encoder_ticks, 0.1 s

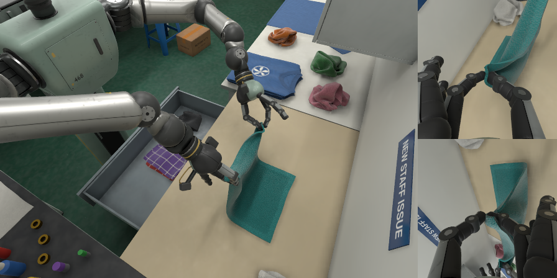R joints 118 26 -123 94 -45 -12 -17, 733 -104 1020, 66 13 -74, -76 13 -64, 0, tips 0 -11 143, 23 89 140, 0 7 143, -23 82 144. L joints 75 49 -72 97 -40 -13 142, 729 131 1014, 66 -51 -55, -75 -45 -49, 0, tips 0 8 146, 23 -77 145, 0 -9 148, -23 -77 145. Torso joints 690. Base. Camera 832 -357 1592, -32 49 -81, 87 49 -4
3390,2340,652,3117,1538,1916,1851,0,0,-11,143,23,89,140,0,7,143,-23,82,144,2903,2610,1232,3156,1591,1904,3665,0,0,8,146,23,-77,145,0,-9,148,-23,-77,145,690,0,0,2048

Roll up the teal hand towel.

3382,2349,652,3149,1530,1903,1868,0,0,9,133,23,89,140,0,-20,127,-23,82,144,2879,2630,1232,3187,1601,1902,3665,0,0,-17,131,23,-77,145,0,31,121,-23,-78,145,690,0,0,2048
